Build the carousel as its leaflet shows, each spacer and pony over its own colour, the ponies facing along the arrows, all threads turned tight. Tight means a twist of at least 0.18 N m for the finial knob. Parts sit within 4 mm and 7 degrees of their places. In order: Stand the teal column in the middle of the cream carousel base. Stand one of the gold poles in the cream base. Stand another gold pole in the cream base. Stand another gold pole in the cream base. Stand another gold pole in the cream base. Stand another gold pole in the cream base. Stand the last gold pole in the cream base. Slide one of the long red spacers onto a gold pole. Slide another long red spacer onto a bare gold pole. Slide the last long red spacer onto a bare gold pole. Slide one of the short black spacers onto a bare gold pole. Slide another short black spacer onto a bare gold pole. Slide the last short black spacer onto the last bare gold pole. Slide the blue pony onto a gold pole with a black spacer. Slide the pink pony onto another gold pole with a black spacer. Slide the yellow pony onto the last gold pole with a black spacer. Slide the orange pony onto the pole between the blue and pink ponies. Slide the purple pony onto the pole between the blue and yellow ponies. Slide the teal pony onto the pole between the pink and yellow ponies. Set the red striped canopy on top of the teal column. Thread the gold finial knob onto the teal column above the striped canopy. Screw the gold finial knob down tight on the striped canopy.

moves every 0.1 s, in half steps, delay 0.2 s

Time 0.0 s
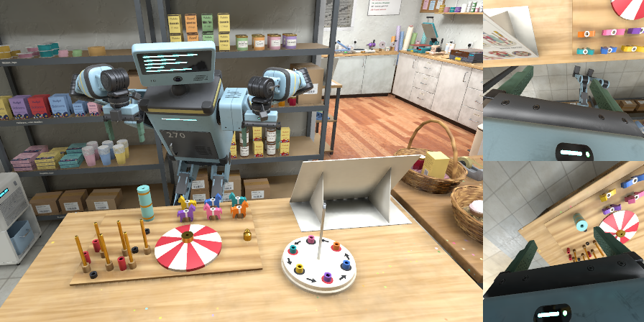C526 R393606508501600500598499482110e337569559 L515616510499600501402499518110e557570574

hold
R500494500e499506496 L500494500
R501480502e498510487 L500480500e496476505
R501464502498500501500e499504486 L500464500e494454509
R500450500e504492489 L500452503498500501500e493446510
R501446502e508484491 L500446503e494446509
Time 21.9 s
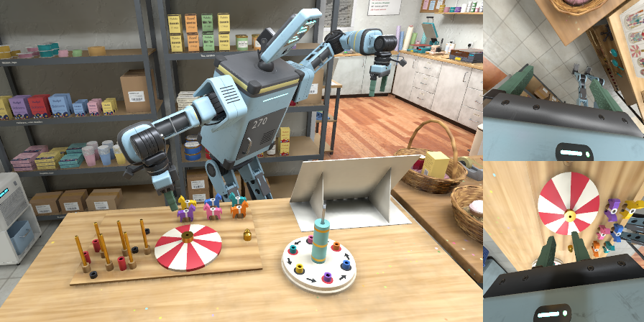C526 R441635443524597507472500596032e400604509 L654593608499600500432499427110e618541676

R422526506502522489500
R441524504501516492500
R468514501500510497500
hold
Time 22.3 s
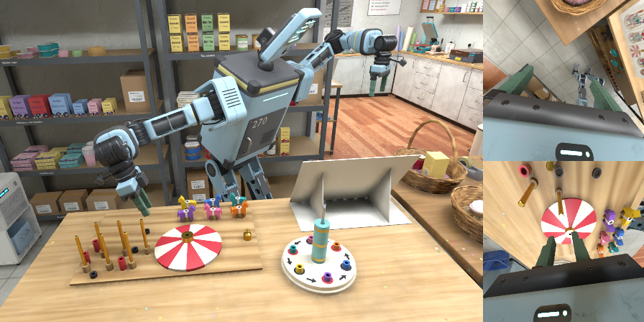C526 R422641444534594504490500599032e396606518 L654593608499600500432499427110e618541676

R500500500500500500500
hold
hold
R503518500
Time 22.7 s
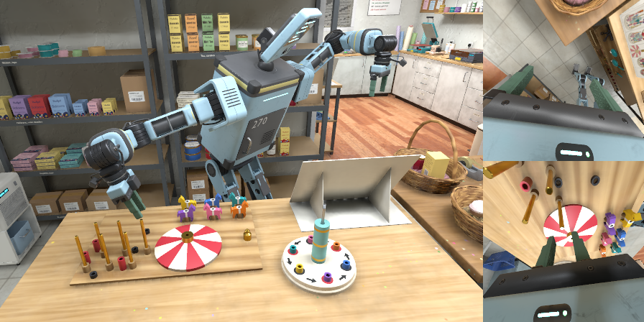C526 R419642444534594503492500600032e396606518 L654593608499600500432499427110e618541676

R504536499
R503546500
R503546500
R500540500
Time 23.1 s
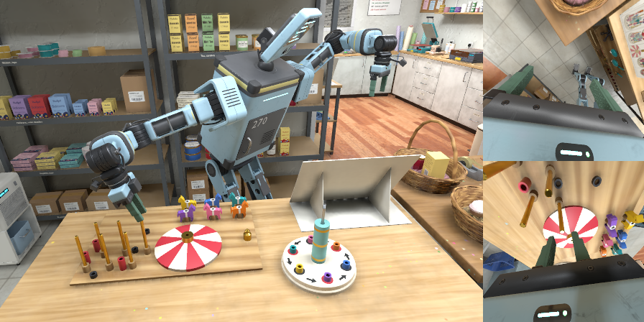C526 R420647444534594503492500600032e396608519 L654593608499600500432499427110e618541676

R500532500
R500518500
hold
hold
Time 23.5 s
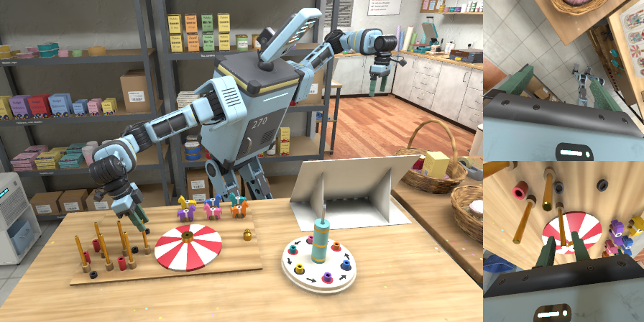C526 R420655444534594503492500600032e397610520 L654593608499600500432499427110e618541676

R497498500500500500492
R496498501500498500468
hold
hold
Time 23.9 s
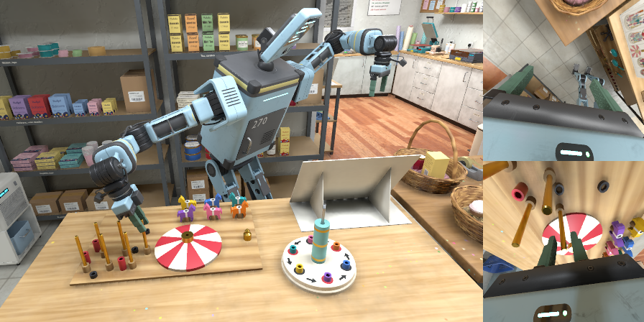C526 R419655444534594503492500600013e397610520 L654593608499600500432499427110e618541676

hold
R500496500
R500478500
R500456500
R506442495
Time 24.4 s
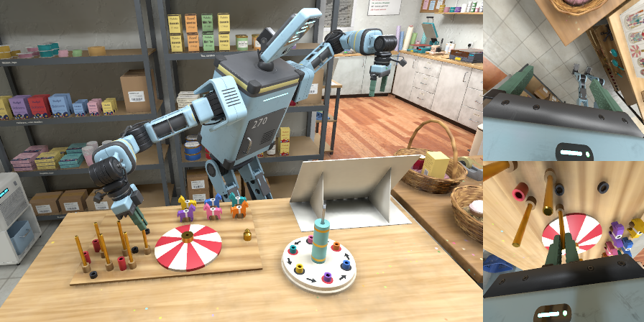C526 R419654444534594503491500600009e397609519 L654593607499600500432499427110e618541676

R520438490500502500500
R548446477500504500500
R573460463
R586470458500504500500
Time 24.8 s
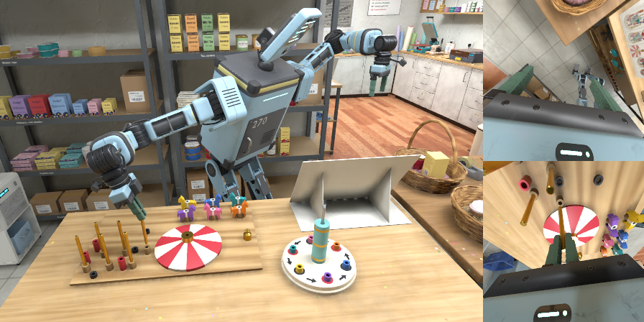C526 R422642443534594502493500600009e397606515 L654593608499600500432499427110e618541676

R592476456500506500500
R596480458
R597484463500504500500
R597486466500506500500
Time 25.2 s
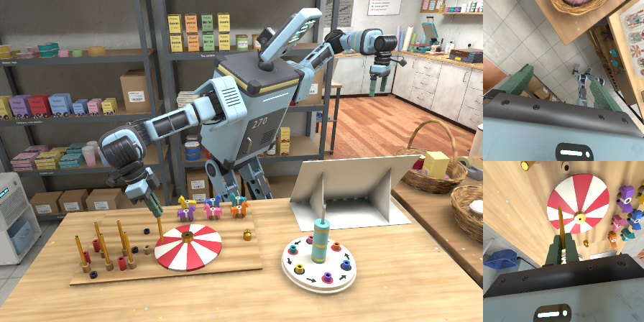C526 R442635434534594502496500600009e403601503 L654593607499600500432499427110e618541676

R599488466497506500500
R601490468497504500500
R600492470500504500500
R601492475500506500500
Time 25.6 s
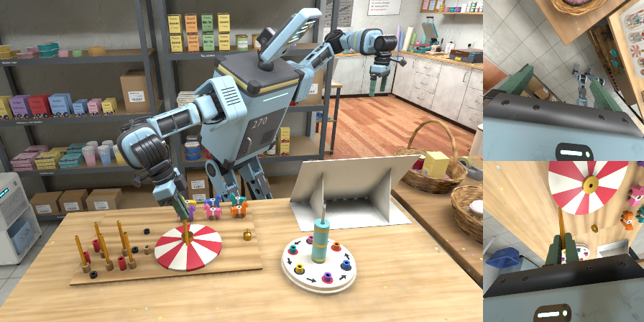C526 R464633426534594500499500600009e411594491 L654593607499600500432499427110e618541676

R602494476499506498500
R602496479499504498500
R602496484500504500500
R604498485500506500500e563468458
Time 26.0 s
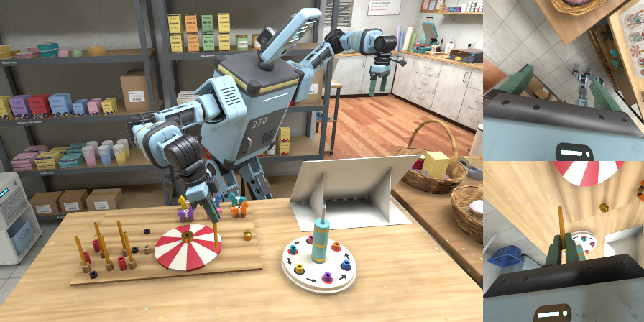C526 R486631420534594499503500600009e422584480 L654593607499600500432499427110e618541676

R603500488499506498500e567474460
R603500491499504498500e571476465
R605498494499504498500e575474467
R605502497500506500500e580480470
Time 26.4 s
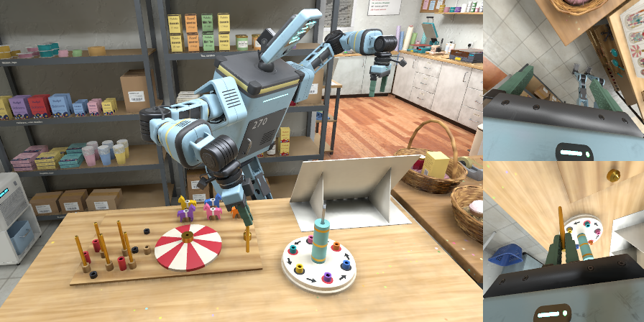C526 R509631417534594498507500600009e438578472 L654593608499600500432499427110e618541676

R606502498500506500500e582484476
R604506502500504500500e586488481
R604506505497504500500e585492487
R605508507497506500500e588490492
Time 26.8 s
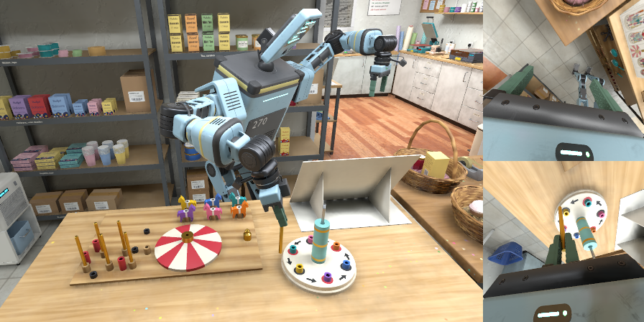C526 R533631417534594497511499599009e457574466 L654593607499600500432499427110e618542676

R604512510500506500500e596484498
R604514512500504500500e595492504
R601520515499504498500e591508505
R595526517499506498500e586516508
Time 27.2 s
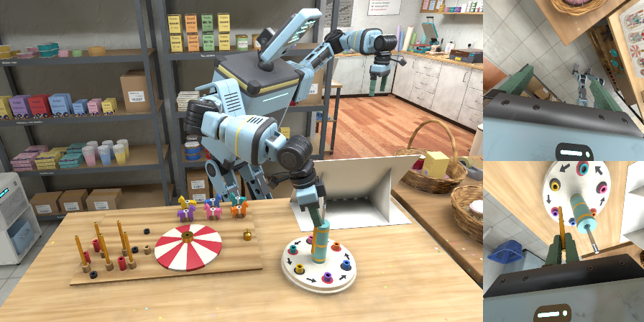C526 R556634419533594496514500599009e478572466 L654593607499600500432499427110e618541676

R584530515
R558534511
R529534506500502500500
R508520501
